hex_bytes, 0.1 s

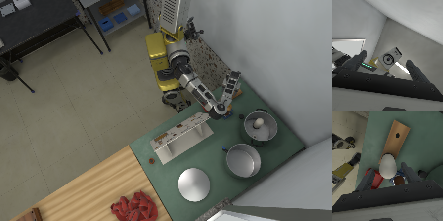R 302 1414 725, 0 100 0, 92 0 -39, 75. L 78 1159 1101, 19 -88 -44, -28 -47 83, 110. Base. Camera 1525, -9 92 39, 99 10 0

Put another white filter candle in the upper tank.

800802851800800800512800800800800800800000800800800
